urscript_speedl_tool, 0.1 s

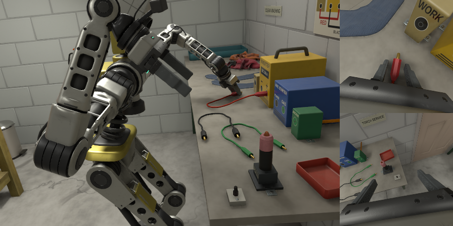R 18 148 544, 70 71 -7, -10 0 -100, 110. L 309 461 1363, 49 84 24, 44 0 -90, 43. Base. Camera 480, -4 37 93, 100 10 0

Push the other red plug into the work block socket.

speedl(in_tool([0.000, 0.000, 0.000, 0.00, 0.00, 0.00]), a=5) # right
rq_move(0) # right
speedl(in_tool([0.005, -0.006, 0.006, -0.03, 0.00, 0.06]), a=5) # left
rq_move(156) # left
set_base([0.000, 0.000, 0.00])
